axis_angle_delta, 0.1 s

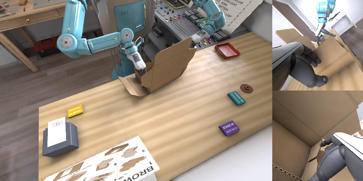R 504 -91 809, 13 1 -99, 99 4 13, 89, tips 11 -27 116, 15 110 122, 6 43 74. L 486 212 848, 9 -41 -91, -23 88 -42, 38, tips 15 -21 124, 21 -73 125, 4 -73 125. Base. Camera 927 -276 1369, -51 18 -84, 39 92 -4

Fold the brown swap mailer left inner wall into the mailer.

right position: -0.1 -0.1 -0.6; rotation: -0.13 0.99 0.00 1.3; gripper: 8.6; thumb: 0.1 0.2 0.1; index: 0.1 -0.4 0.2; middle: 0.0 0.0 0.0
left position: 1.3 -3.2 0.4; rotation: 0.98 0.19 0.03 0.9; gripper: 3.8; thumb: 0.0 0.0 0.0; index: 0.0 0.0 0.0; middle: 0.0 -0.1 0.0
base: 0.0 0.0 0.0
